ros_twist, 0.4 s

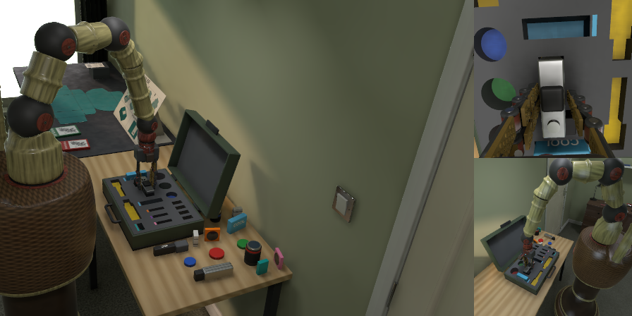R 503 203 95, 0 0 -100, -99 12 0, 42. Base. Camera -272 -1371 1209, 54 69 -48, 82 -57 10

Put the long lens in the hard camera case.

twist: {linear: {x: 0.003, y: 0.000, z: 0.053}, angular: {x: 0.00, y: 0.00, z: 0.00}}
gripper: {position: 0.076}
cmd_vel: {linear: {x: 0.000, y: 0.000}, angular: {z: 0.000}}
